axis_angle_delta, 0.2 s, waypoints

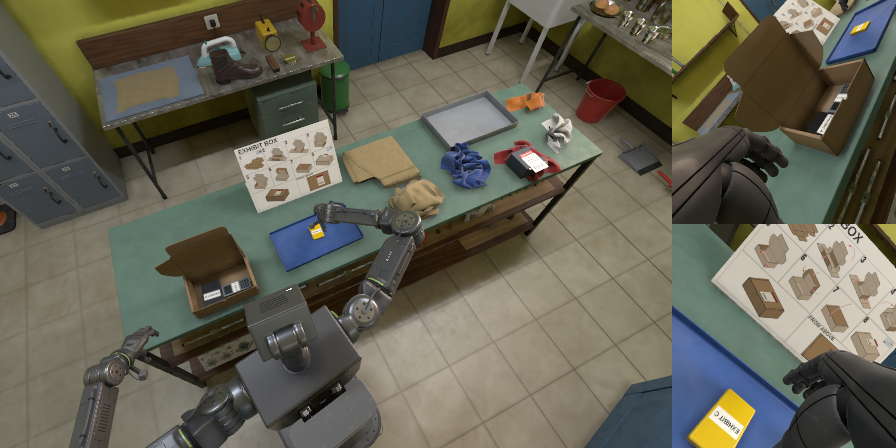R 543 -370 922, 0 0 -100, 98 -20 0, 81, tips 12 -8 104, 18 87 105, 3 86 105, -11 87 102, -23 86 87. L 399 348 1024, 7 -5 -100, -80 60 -9, 61, tips 12 -3 104, 18 -77 105, 3 -76 105, -10 -77 102, -23 -79 90. Base. Camera -162 18 2177, 44 -29 -85, -57 -82 -1

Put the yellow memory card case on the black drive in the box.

right position: 0.5 -1.1 0.0; rotation: -0.52 -0.77 -0.37 0.4; thumb: 0.0 0.0 0.1; index: 0.0 0.0 0.1; middle: 0.0 0.0 0.0; ring: 0.0 0.0 0.0; little: 0.0 0.0 0.0
left position: 0.0 0.0 0.0; gripper: 6.1; thumb: 0.0 0.0 0.0; index: 0.0 0.0 0.0; middle: 0.0 0.0 0.0; ring: 0.0 0.0 0.0; little: 0.0 0.0 0.0
base: 0.0 0.0 0.0
